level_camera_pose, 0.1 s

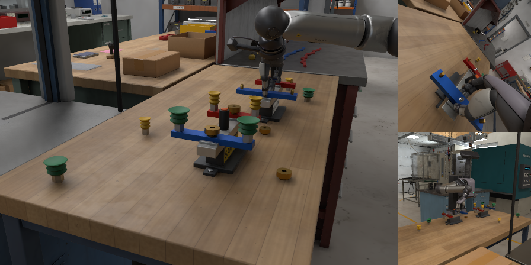R 176 240 906, -1 100 0, 36 0 93, 19, tips 12 24 104, 20 56 105, 5 56 104, -8 35 47. Base. Camera 1204, 1 37 93, 100 -2 0
R544560477499600500536500593019t500500500i500500500m500500500r500500500 B500500500

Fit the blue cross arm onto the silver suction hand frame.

R544560477499600500536501593006i500501501m500501501
